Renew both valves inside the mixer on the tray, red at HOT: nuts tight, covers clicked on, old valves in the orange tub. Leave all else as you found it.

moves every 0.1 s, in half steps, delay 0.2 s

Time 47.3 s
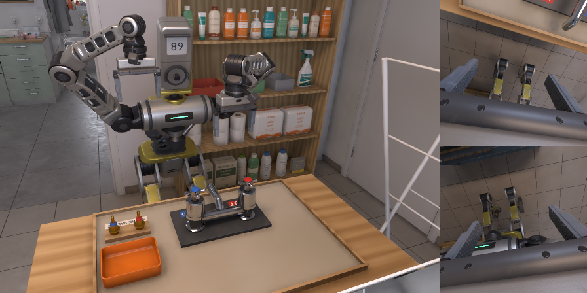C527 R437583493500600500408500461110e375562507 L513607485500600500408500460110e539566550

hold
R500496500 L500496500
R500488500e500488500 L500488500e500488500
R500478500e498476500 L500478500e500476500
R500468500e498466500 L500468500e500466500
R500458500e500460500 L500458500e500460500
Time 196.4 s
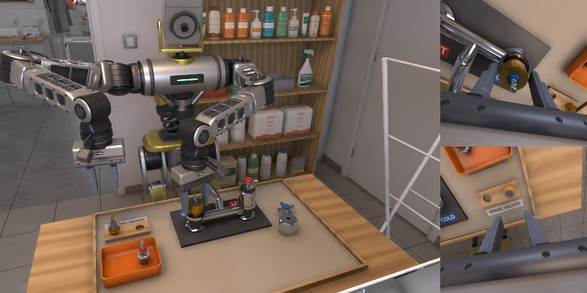C527 R432617415500600500404500473036e372552453 L487634420500600500422500437052e530570477

L500500500500536500460
L500500500500504500461
L500500500500470500500
L500500500500444500500
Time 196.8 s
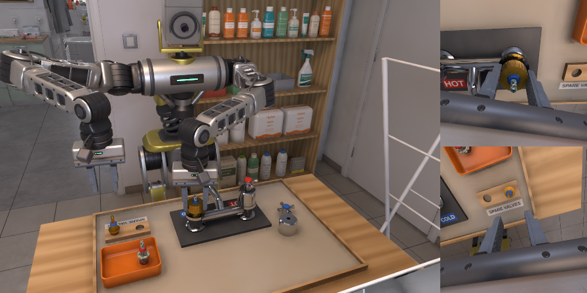C527 R432617415500600500404500473036e372552453 L487634420500600500400500492040e531570477

L500500500500420500500
L500500500500402500500
L500500500500394500500
L500498500500392500500
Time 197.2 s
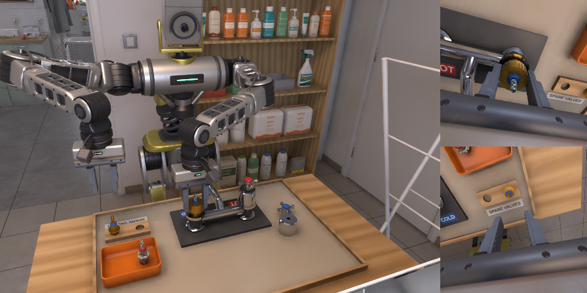C527 R432617415500600500404500473036e372552453 L487634420500600500411500455040e531570477

L500498500500392500500
L500498500500394500500
L500498500500394500500
L500498500500392500500e496486500
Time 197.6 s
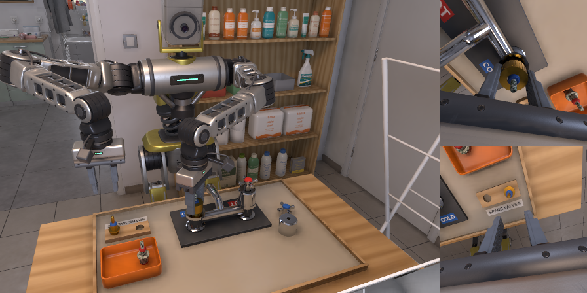C527 R432617415500600500404500473036e372552453 L487633420500600500471500404040e531569477

L500498500500392500500
L500498500500392500500
L500498500500392500500
L500498500500392500500
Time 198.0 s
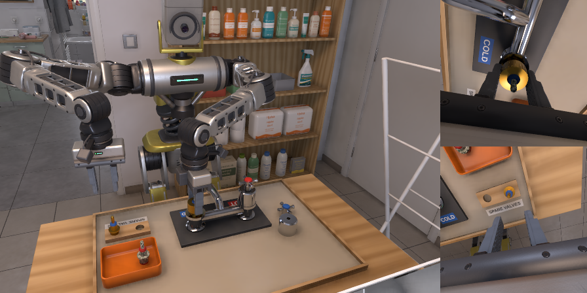C527 R432617415500600500404500473036e372552453 L487633420500600500549500413040e530567477

L500498500500394500500
L500498500500394500500
L500496500500392500500
L500496500500392500500
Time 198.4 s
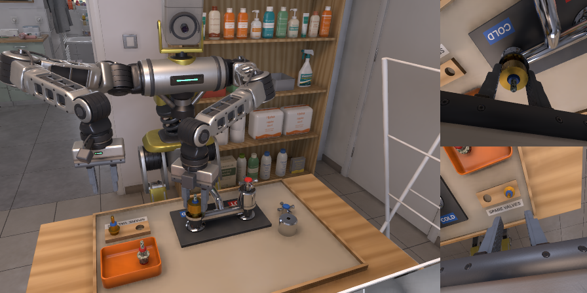C527 R432617415500600500404500473036e372552453 L487633420500600500597500476040e530566477

L500496500500392500500
L500496500500392500500
L500496500500392500500
L500496500500394500500
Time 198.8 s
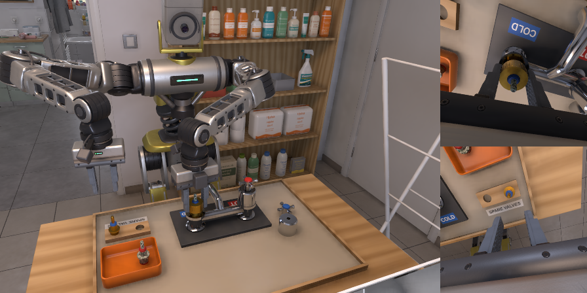C527 R432617415500600500404500473036e372552453 L487633420500600500584500554040e529565477

L500496500500394500500
L500496500500396500500
L500498500500412500500
L500500500500434500500
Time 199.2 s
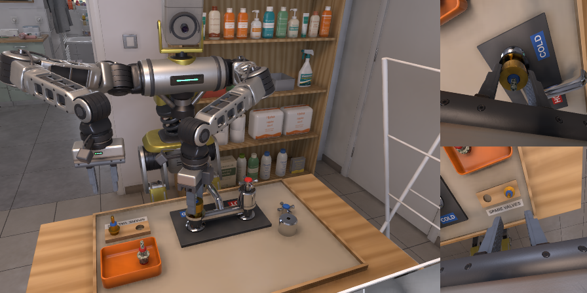C527 R432617415500600500404500473036e372552453 L487633420500600500529500596040e529563477

L500500502500464500500
L500500502500488500500
L500500500
hold
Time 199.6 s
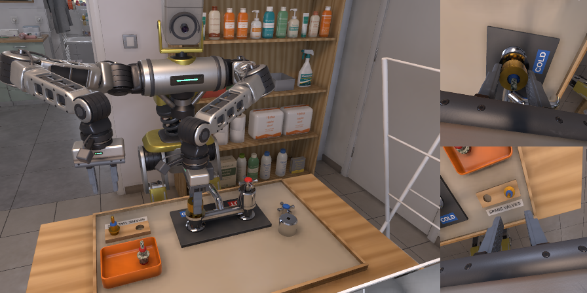C527 R432617415500600500404500473036e372552453 L487633420500600500470500595040e528562477

L500496500
L500476500
L502452502
L511428507
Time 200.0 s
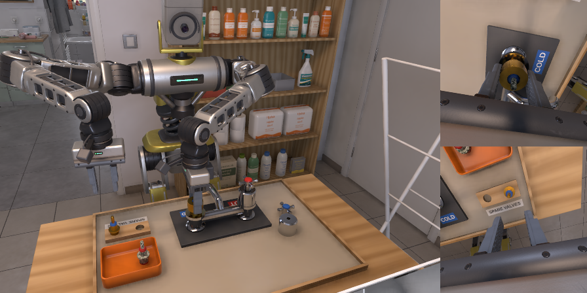C527 R432617415500600500404500473036e372552453 L487632420500600500469500595040e528562477

L524420518
L549444536
L574476552
L587492561e596466545
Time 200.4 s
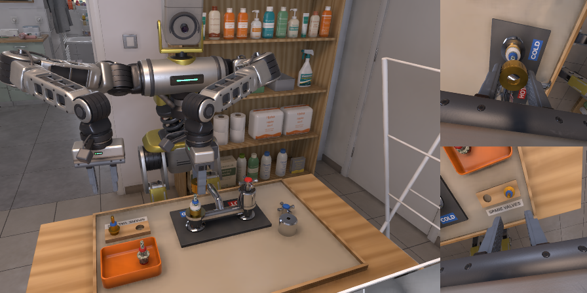C527 R432617415500600500404500473036e372552453 L489619422500600499469500595040e532553480

L587496563e590470551
L585498563
L587500561
L587504561
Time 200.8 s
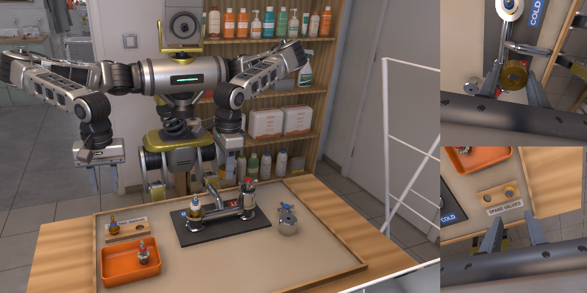C527 R432617415500600500404500473036e372552453 L509615436500600499469501595040e552546489

L581514558
L562546545
L545578533
L538596527
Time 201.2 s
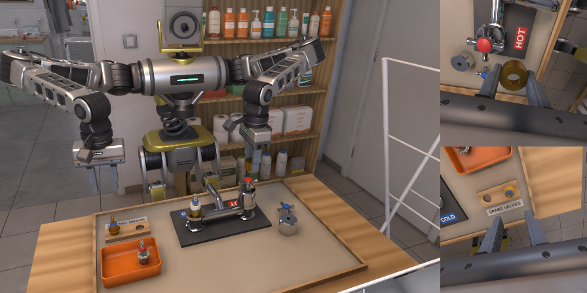C527 R432617415500600500404500473036e372552453 L527618449500600499469501595040e569545503

L536596525
L534590525
L528582520e510534501
L517562511
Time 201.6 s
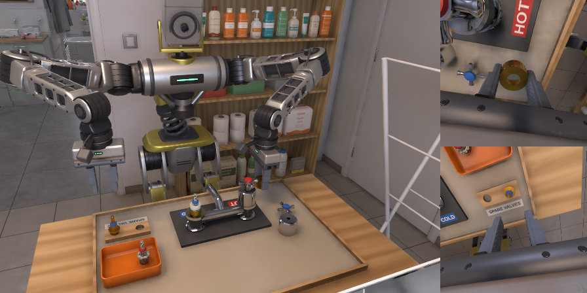C527 R432617415500600500404500473036e372552453 L535638455500600500469500595040e576553507

L506540504
L500520502
hold
hold
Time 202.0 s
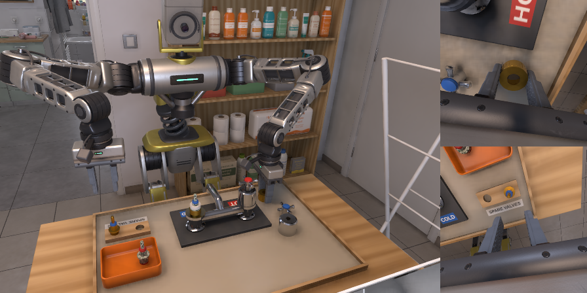C527 R432617415500600500404500473036e372552453 L539650457500600500469500595040e578560507

L500502500500500500516
hold
hold
hold
L498488500
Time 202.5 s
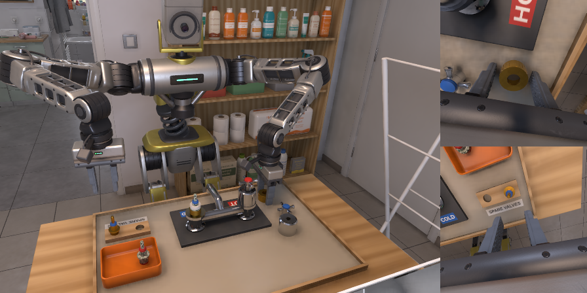C527 R432617415500600500404500473036e372552453 L539651457500600500469500595056e578560506

L498468500
L496444496
L487422491
L477410484
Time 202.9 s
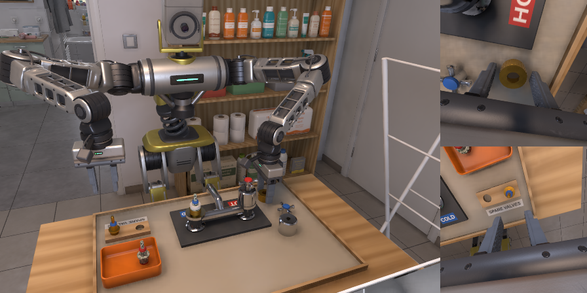C527 R432617415500600500404500473036e372552453 L538648457500600500469500595056e578558507

L468408476
L462414471502500500497
L453422466
L441442459500502500497e451470462
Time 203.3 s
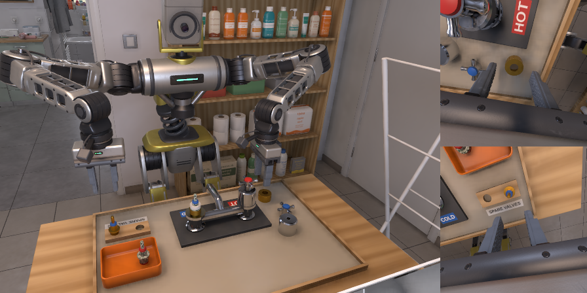C527 R432617415500600500404500473036e372552453 L534629454500600499469500595056e576550508

L430466449
L421488442
L419498440
L419504442500502500496
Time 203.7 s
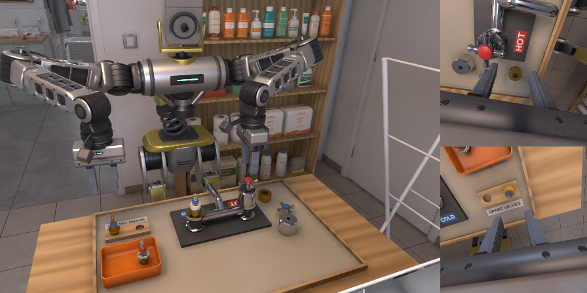C527 R432617415500600500404500473036e372552453 L523617446500600500470500595051e565544499

L419508442
L419510442
L421510444
L432510451498502500497
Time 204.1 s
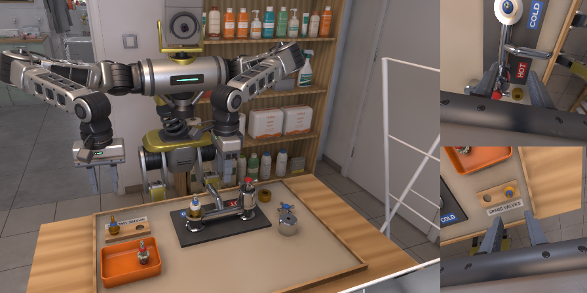C527 R432617415500600500404500473036e372552453 L503617432500600501471499596047e548548486

L449508464
L470506476
L489502489
hold
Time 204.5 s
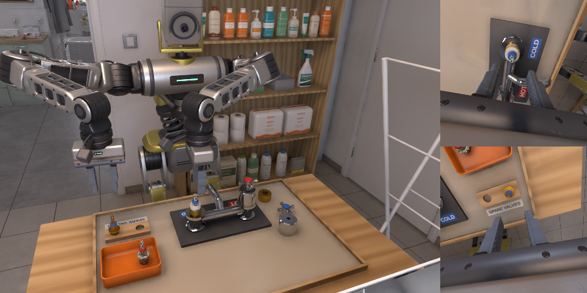C527 R432617415500600500404500473036e372552453 L488619422500600501471500596044e530554479

hold
hold
L500516500
L500534500
